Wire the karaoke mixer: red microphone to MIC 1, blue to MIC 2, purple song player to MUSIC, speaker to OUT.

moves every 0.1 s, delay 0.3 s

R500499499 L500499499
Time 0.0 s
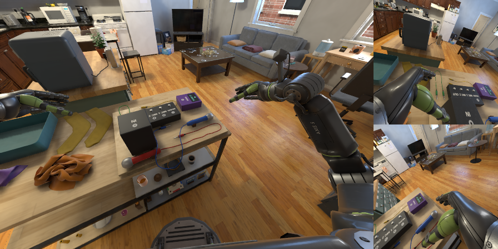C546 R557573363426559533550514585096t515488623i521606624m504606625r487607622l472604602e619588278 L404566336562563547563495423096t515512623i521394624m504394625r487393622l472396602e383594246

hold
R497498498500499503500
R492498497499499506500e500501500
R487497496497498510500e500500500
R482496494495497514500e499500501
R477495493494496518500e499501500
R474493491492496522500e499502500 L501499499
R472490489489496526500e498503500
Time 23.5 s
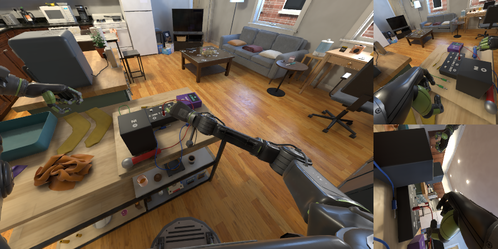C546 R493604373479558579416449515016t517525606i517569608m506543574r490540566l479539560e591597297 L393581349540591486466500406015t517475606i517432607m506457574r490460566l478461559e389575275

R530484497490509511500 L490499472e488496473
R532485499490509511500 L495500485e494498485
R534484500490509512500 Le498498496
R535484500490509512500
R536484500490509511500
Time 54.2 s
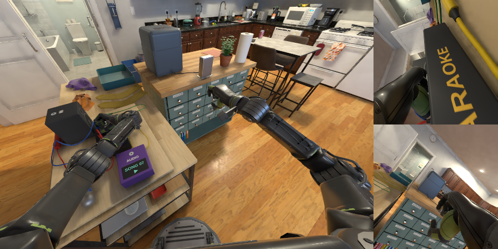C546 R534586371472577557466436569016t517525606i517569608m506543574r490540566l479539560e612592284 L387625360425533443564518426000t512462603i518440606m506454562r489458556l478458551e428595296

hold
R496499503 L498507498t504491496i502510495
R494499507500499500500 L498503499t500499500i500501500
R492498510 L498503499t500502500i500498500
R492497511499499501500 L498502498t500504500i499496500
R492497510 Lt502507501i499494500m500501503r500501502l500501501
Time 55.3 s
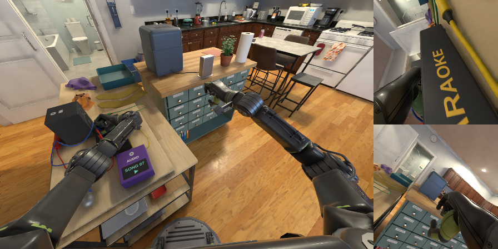C546 R530585377469577556465436569016t517525606i517569608m506543574r490540566l479539560e609591288 L388626359425533442564516425010t513470604i517434607m506456564r490459558l478459552e430595295

R493497511 L516493511r500500502l500500502
R493497510500499501500 L521490515m500499501r500500502
R494498508 L517488511500503498500m500500498r500500502
R496498506500499501500 L509487500500506497500r500500502l501500501
R495497505 L502488493499508496500m500500498
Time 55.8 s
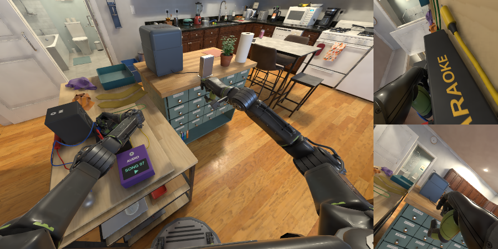C546 R526584384466577555465436568016t517525606i517569608m506543574r490540566l479539560e604590293 L392624362425532442565516426014t517473606i517432608m506456578r490460563l478461558e436591298

R494497504500499500500 L501487492499509495500m500500498
R495498504 L503485493499511494500m500500498
R497499505 L506483493498514492500e468506483
L508482493498516491500
L509482492498517491500
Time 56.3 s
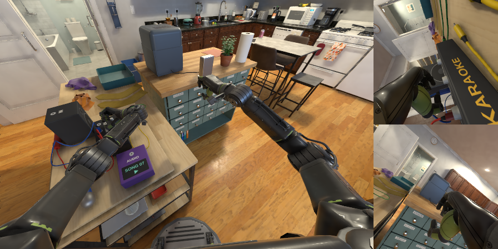C546 R524583388465576554465436568016t517525606i517569608m506543574r490540566l479539560e601589296 L397618364421537450557512418014t517473606i517433608m506456576r490460566l479461560e429594295

L509482492499517492500
L510483492498516492500
L511483493498516491500
L512482493498516491500
L512482493498516491500
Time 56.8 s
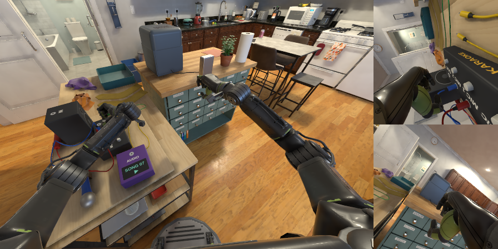C546 R523583389464576554464436568016t517525606i517569608m506543574r490540566l479539560e600588297 L401610362416548474531502405014t517473606i517433608m506456574r490460566l479461560e413597285

L513483493498516491500
L514482492499516491500
L515482492499516491500
L516483492498516491500
L517483493498517491500
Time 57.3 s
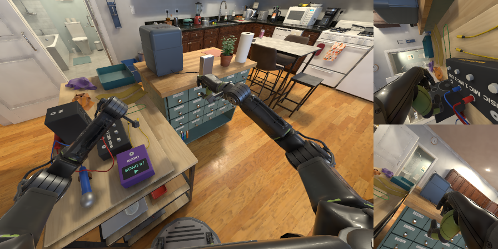C546 R523583389464576554464436568016t517525606i517569608m506543574r490540566l479539560e600589297 L407602359420560495503496400014t517473606i517433608m506456574r490460566l479461560e404597279

L518482493498517491500
L518483493498516491500
L515486494499512493500
L510490495499508495500
L505495497499504497500
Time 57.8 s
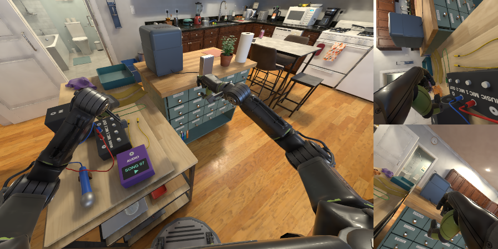C546 R523583389464576554464436568016t517525606i517569608m506543574r490540566l479539560e600589297 L416594357433572517471495404014t517473606i517433608m506456574r490460566l479461560e400595276

hold
hold
hold
hold
L501498499
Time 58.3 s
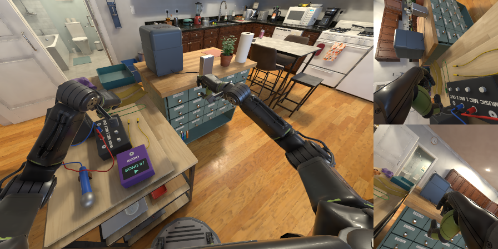C546 R523583389464576554464436568016t517525606i517569608m506543574r490540566l479539560e600589297 L422589355444579525455497411014t517473606i517433608m506456574r490460566l479461560e399594276

R500499498
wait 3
B500498502
B501492508
L501499499 B503484517
R503499500500500501500 B505475526
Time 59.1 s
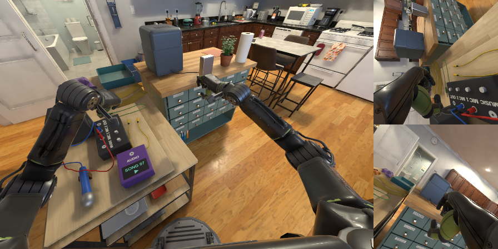C546 R523583389464576554464436568016t517525606i517569608m506543574r490540566l479539560e600589297 L423589355444579525455497411014t517473606i517433608m506456574r490460566l479461560e399594277

B507467533
B508460541
B510454547
B511448554
B513443559
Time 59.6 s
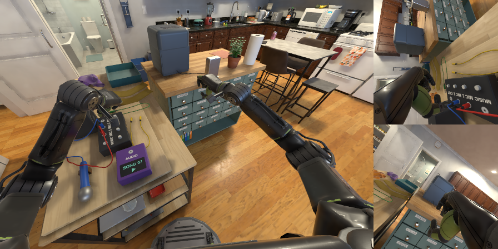C546 R523583390464576554465436568016t517525606i517569608m506543574r490540566l479539560e600589295 L423589355444579525455497411014t517473606i517433608m506456574r490460566l479461560e399594278

B514440563
B515436566
B515435567
B515433569
B515434569
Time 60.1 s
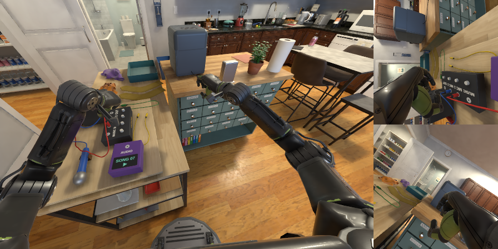C546 R523583390464576554465436568016t517525606i517569608m506543574r490540566l479539560e598589294 L423589355444579525455497411014t517473606i517433608m506456574r490460566l479461560e397594279

B516434569
B515436567
B514439563
B513443559
B512448554
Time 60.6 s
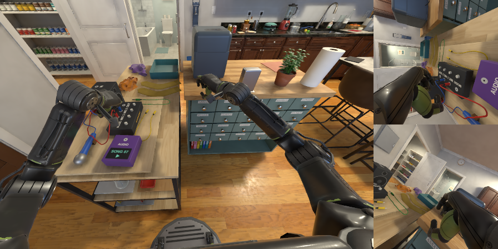C546 R523583390464576554465436568016t517525606i517569608m506543574r490540566l479539560e598589294 L422589355444579525455497411014t517473606i517433608m506456574r490460566l479461560e397594279

B510454548
B508460541
B506467534
B505475526
B503482518
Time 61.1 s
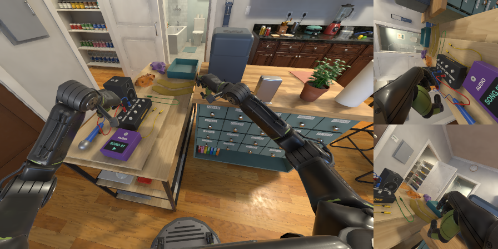C546 R522583389464576554465436568016t517525606i517569608m506543574r490540566l479539560e598589295 L422589355444579525455496411014t517473606i517433608m506456574r490460566l479461560e397594277

B502491510
B501495505
B504493509
B508485519
B513476531
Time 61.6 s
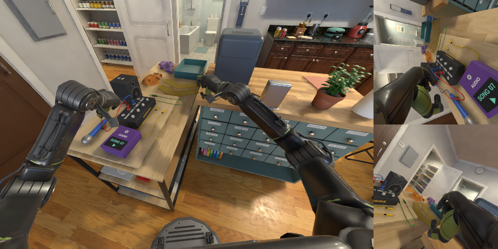C546 R522583389464576554465436568016t517525606i517569608m506543574r490540566l479539560e599589297 L422589355443579525455496411014t517473606i517433608m506456574r490460566l479461560e398594276

B517468541
B521461549
B525455557
B528451564
B531447570
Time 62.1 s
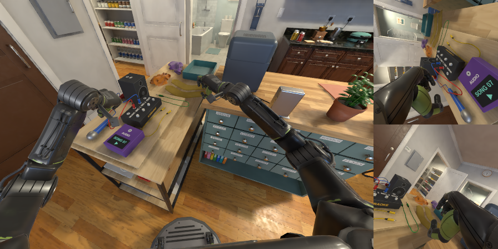C546 R523583390464576554465436568016t517525606i517569608m506543574r490540566l479539560e600589294 L423589355444579525455497411014t517473606i517433608m506456574r490460566l479461560e399594278

B533444574
B535441577
B535440578
B535441577
B535442576
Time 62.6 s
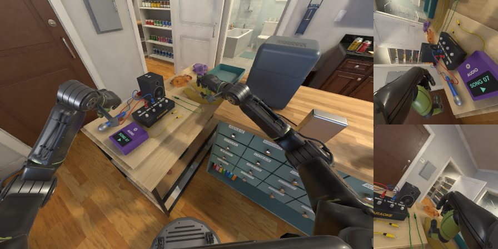C546 R523583390464576554465436568016t517525606i517569608m506543574r490540566l479539560e599589293 L422589355444579525455497411014t517473606i517433608m506456574r490460566l479461560e398594278

B533445573
B530448569
B527452562
B524457554
B521463547
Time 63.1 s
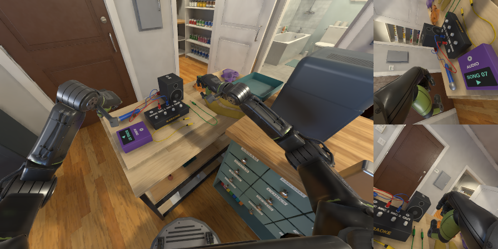C546 R522583390464576554465436568016t517525606i517569608m506543574r490540566l479539560e599589297 L422589355444579525455496411014t517473606i517433608m506456574r490460566l479461560e399594277

B516471539
B511479528
B507486517
B503494507
hold
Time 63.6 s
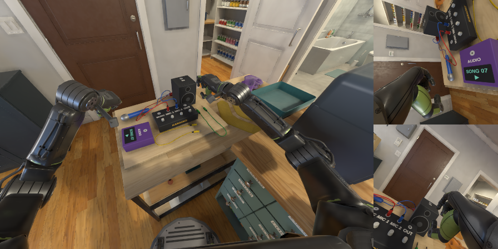C546 R522583389464576554465436568016t517525606i517569608m506543574r490540566l479539560e598589296 L422589355443579525455496411014t517473606i517433608m506456574r490460566l479461560e398594276

hold
hold
hold
hold
hold
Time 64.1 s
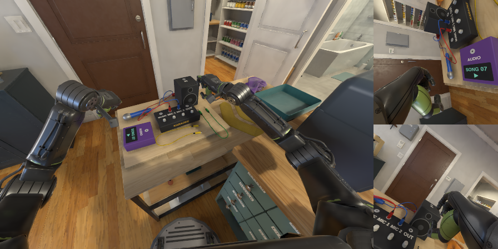C546 R523583389464576554465436568016t517525606i517569608m506543574r490540566l479539560e600589297 L423589355444579525455497411014t517473606i517433608m506456574r490460566l479461560e399594276

hold
hold
R502502500500498500500 L512504500500498496500
R504506501500495500500 L526510502499496491500
R506509502500493500500 L538516504498494487500
R508511502500491500500 L545519504498493484500
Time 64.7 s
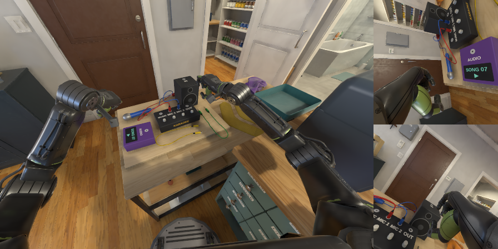C546 R523583389464576554465436568016t517525606i517569608m506543574r490540566l479539560e600589297 L422589355444579525455497411014t517473606i517433608m506456574r490460566l479461560e399594276

R508511502500490500500 L548520504499493483500
R509510502500491500500 L548520503499492483500
R508511502499492500500 L547520503498492484500
R508511502499492501500e502494501 L547521503498492484500
R508511503500492500500e497500503 L547522503499492484500
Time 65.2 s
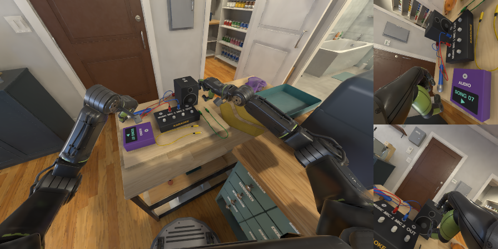C546 R525588390457577548455436563016t517525606i517569608m506543574r490540566l479539560e605584296 L443598356463591518465504406014t517473606i517433608m506456574r490460566l479461560e412601282

R508510503500491500500e493508502 L547522503499492484500
R506511502500490500500e488512503 L547522503498492484500e522508500
R506511502500491500500 L546522503498492484500e509500503
R505510502500491500500 L545523504499491484500e505497504
R505511502500491500500 L545524504498491484500e506497505
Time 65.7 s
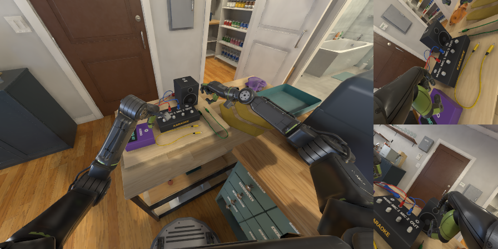C546 R530595392450577540446436556016t517525606i517569608m506543574r490540566l479539560e605582296 L470610358490599510482508402014t517473606i517433608m506456574r490460566l479461560e431610283

R506511502500491500500 L544524506498490483500e509497506
R506512502500491500500 L543525507498490483500e518503502
R506511503500491500500 L540525507498490484500
R506510502500491500500 L537524508498490485500
R505508501500493500500 L530520508498493490500
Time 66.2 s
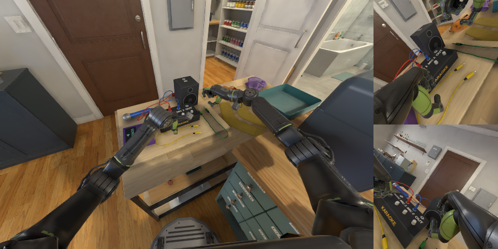C546 R533601394444577531438436546016t517525606i517569608m506543574r490540566l479539560e598587299 L497624361518598506501506400014t517473606i517433608m506456574r490460566l479461560e436609286

R503505500500495500500 L521515507
L511507504
R499499499500499499500 L503502501501500499500
hold
hold
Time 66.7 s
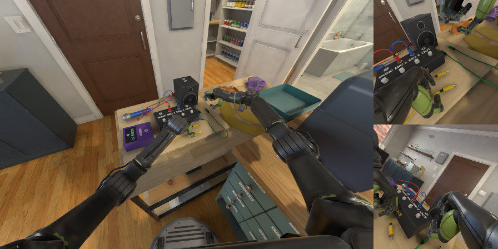C546 R536607395439576523433435536016t517525606i517569608m506543574r490540566l479539560e589585304 L515635365536593505515499401014t517473606i517433608m506456574r490460566l479461560e449612284

hold
hold
L498498499
R498498498
R498498498
L499499499
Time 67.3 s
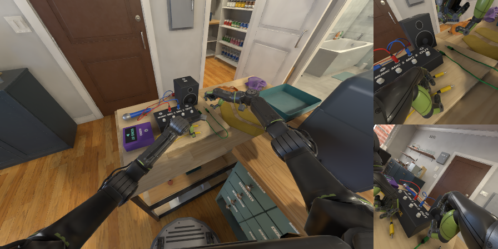C546 R536607395440577522432436536016t517525606i517569608m506543574r490540566l479539560e589585304 L517636365537593506515500401014t517473606i517433608m506456574r490460566l479461560e450612284

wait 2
L504507501
L510513504e505495505
L513513503e503491509
L511508502e501490509
L506506500e500493507
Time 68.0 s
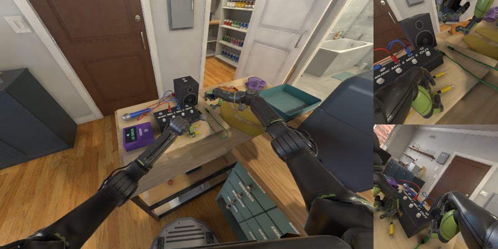C546 R536607395440577522432436536016t517525606i517569608m506543574r490540566l479539560e589585304 L517637366537593506515500401014t517473606i517433608m506456574r490460566l479461560e451612284

L502505499e499496504
Le499498502
L499503499
Lt500501501
hold
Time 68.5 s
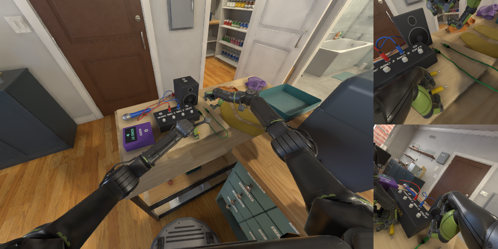C546 R536607395440577522432436536016t517525606i517569608m506543574r490540566l479539560e589585304 L522642367537593506515500401013t517473606i517433608m506456574r490460566l479461560e451609288

Lt500496501i500505500
L499502499
L498501498
Lt500497500i501505500
L498501499i501505500
Lt499498500
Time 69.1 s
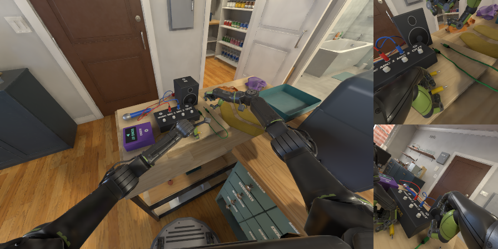C546 R536607395440577522432436536016t517525606i517569608m506543574r490540566l479539560e589585305 L522642367537593506515500401010t518471606i518436608m506456574r490460566l479461560e451608288

Lt499497500i500505500
Lt499497500i500505500
Li500505500
Lt500494497i501506496m500500499r500500499l500500499
L498500498t502486492i503513491m500500497r500500497l500500497
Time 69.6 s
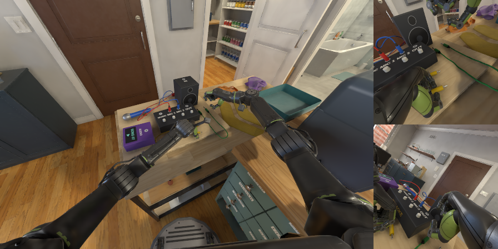C546 R536607395440577522432436536016t517525606i517569608m506543574r490540566l479539560e589585304 L522642367537593506515500401004t518468606i519442608m506456574r490460566l479461560e451608288

Lt502480487i504518486l501500497
L499500499t502483490i503515489m500500497r500500497
Lt502486493i503513492m500500497r500500497l501499497
Lt501490496i502510495m500500497
Lt500491497i501509496m500500497r500500497
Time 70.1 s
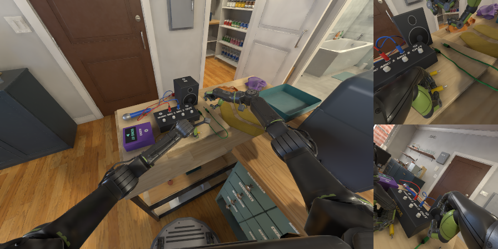C546 R536607395440577522432436536016t517525606i517569608m506543574r490540566l479539560e589585304 L522643367537593506515500401000t518465605i519444607m506456572r490460563l479461558e450609288

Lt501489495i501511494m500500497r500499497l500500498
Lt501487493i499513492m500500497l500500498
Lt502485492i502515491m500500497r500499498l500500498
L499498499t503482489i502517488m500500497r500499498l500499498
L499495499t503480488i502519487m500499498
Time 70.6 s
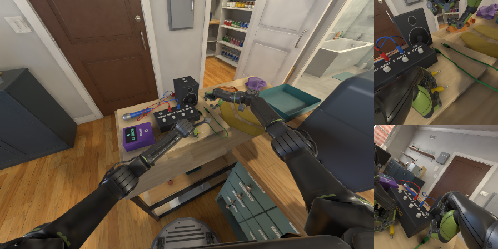C546 R536607395440577522432436536016t517525606i517569608m506543574r490540566l479539560e589585304 L522642367537593506515500401000t517465606i519444607m506456567r490460559l479460554e451609288

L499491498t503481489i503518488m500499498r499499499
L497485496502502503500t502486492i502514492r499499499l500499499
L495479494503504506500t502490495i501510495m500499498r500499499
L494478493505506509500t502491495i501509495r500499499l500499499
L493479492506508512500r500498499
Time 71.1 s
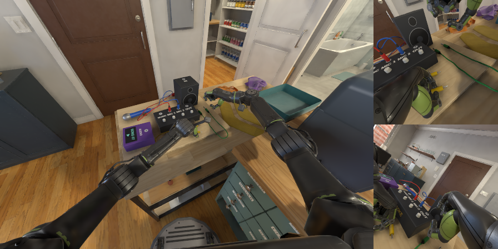C546 R536607395440577522432436536016t517525606i517569608m506543574r490540566l479539560e589585304 L522641367537593506515500401000t517465606i519445608m506456563r490459557l478459552e450608288

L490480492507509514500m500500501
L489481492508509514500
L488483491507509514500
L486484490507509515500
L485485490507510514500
